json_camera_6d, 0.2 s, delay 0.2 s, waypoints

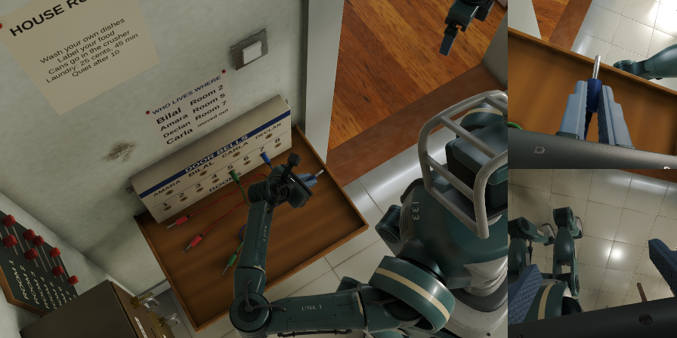R 454 -309 1298, 7 39 92, 57 -77 29, 110. L 146 30 1543, 59 -14 80, 64 69 -35, 13. Base. Camera 1536, -7 -39 -92
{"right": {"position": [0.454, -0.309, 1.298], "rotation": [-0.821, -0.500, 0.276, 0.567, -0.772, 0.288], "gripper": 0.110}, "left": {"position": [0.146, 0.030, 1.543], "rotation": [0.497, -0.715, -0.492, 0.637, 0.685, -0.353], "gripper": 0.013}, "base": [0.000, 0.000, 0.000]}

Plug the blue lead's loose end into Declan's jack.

{"right": {"position": [0.454, -0.309, 1.298], "rotation": [-0.821, -0.500, 0.275, 0.567, -0.772, 0.288], "gripper": 0.110}, "left": {"position": [0.123, 0.006, 1.524], "rotation": [0.243, -0.884, -0.399, 0.908, 0.352, -0.228], "gripper": 0.000}, "base": [0.000, 0.000, -0.001]}
